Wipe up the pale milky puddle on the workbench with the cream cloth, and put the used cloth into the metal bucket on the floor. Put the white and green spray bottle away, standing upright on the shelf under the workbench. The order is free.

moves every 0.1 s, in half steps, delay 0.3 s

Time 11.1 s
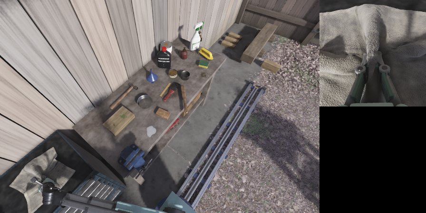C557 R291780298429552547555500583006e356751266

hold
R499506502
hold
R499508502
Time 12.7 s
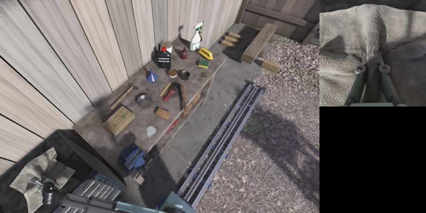C557 R291780298429552547555500583006e356751266

hold
R499506502
hold
R499508502
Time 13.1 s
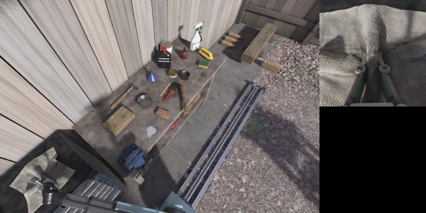C557 R291780298429552547555500583006e356751266

hold
hold
hold
hold
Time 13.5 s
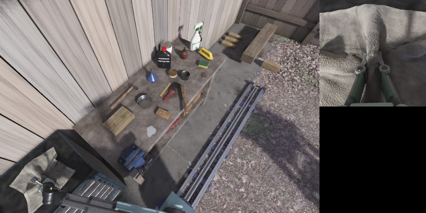C557 R291780298429552547555500583006e356751266

hold
R499506502
hold
R499508502
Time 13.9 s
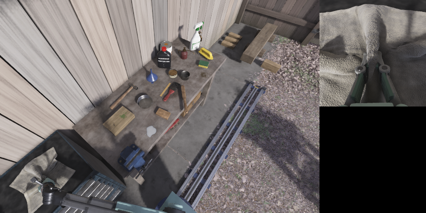C557 R291780298429552547555500583006e356751266

hold
hold
hold
hold
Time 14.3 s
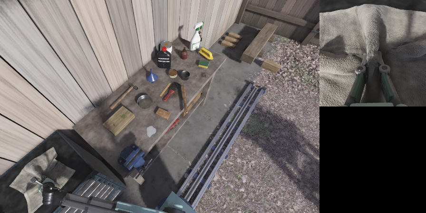C557 R291780298429552547555500583006e356751266

hold
hold
R499484502
R499458502
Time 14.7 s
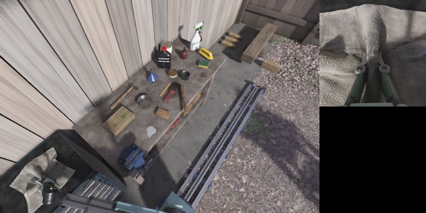C557 R291780298429552547555500583006e356751266

R497420500
R499392502
R499378502
R499376502
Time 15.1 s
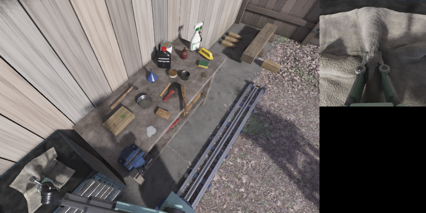C557 R291776298429552547555500583006e356748266

R500374500
R504374498500500497500
R511376496498502499500
R521378493
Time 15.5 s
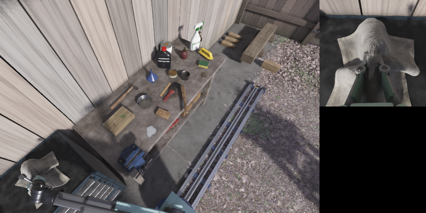C557 R291755298429553547555500583006e356731266

R533384490498504499500
R547388489500504497500
R562396483498506496500
R575402480498506496500
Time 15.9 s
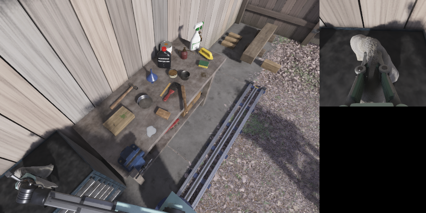C557 R293734297430554547556500583006e356712266

R585412476498508496500
R591422475498508496500
R597428475497508498500
R597434475495508496500
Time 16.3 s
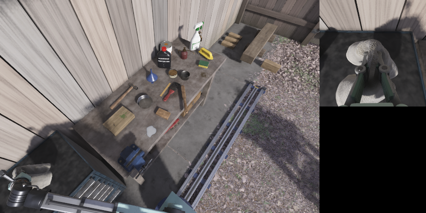C557 R304716294433556549559500581006e364695263

R581444478495508496500
R561460482498506496500
R533478490
hold
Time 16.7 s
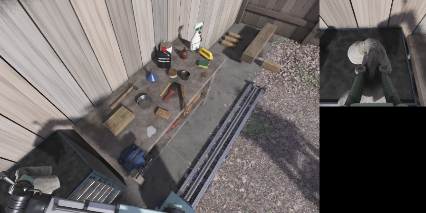C557 R321703290436558550562500578006e377683258

hold
R500500500
R500500500500502500500
hold
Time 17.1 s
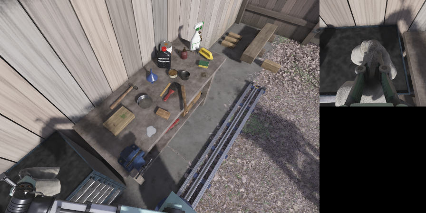C557 R327699288438559551564500577006e384678255

hold
hold
hold
hold
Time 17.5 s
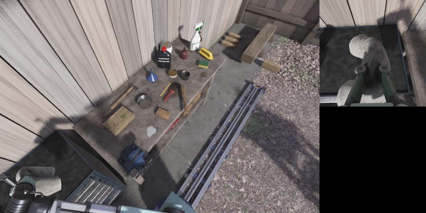C557 R327699288438559552564500577006e384678255

hold
hold
hold
hold
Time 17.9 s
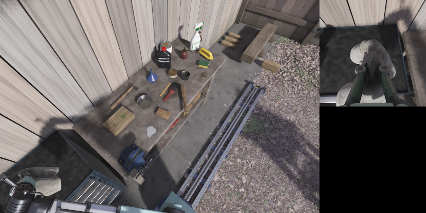C557 R327699288438559552564500577006e383678255

hold
hold
hold
hold
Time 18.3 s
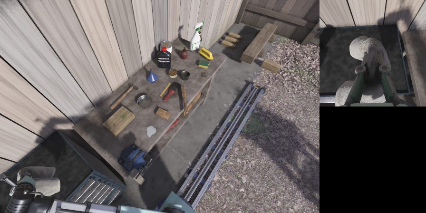C557 R327699288438559552564500577006e383678255

hold
hold
hold
hold
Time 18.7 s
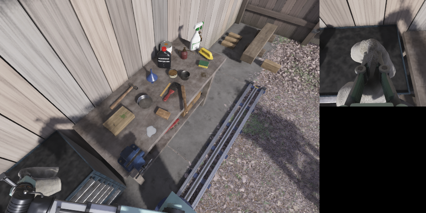C557 R327699288438559552564500577006e383678255

hold
hold
B500498501
B500494502
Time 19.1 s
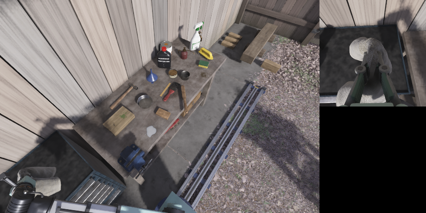C557 R327699288438559552564500577006e383678255

B500488503
B500483504
B500478505
B500474507
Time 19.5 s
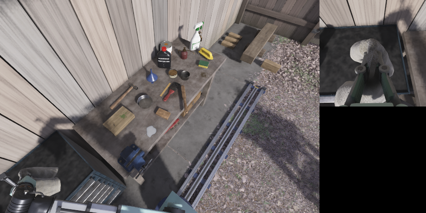C557 R327699288438559552564500577006e384678255

B500469508
B499464509
B498459510
B499455512
